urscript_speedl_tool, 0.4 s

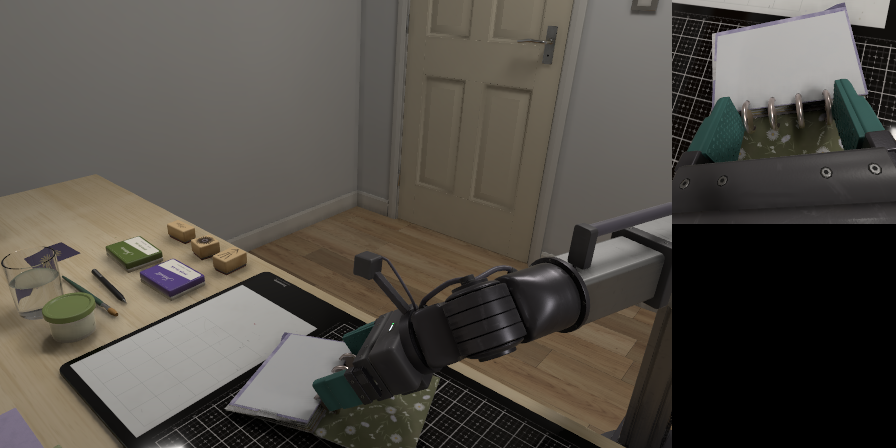R 13 418 505, -75 59 31, 38 0 93, 81. Base. Camera 468, 0 42 91, 100 -1 0

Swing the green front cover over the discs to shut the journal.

speedl(in_tool([-0.036, 0.157, -0.049, -0.02, 0.00, 0.02]), a=5)
rq_move(46)
set_base([0.000, 0.000, 0.000])
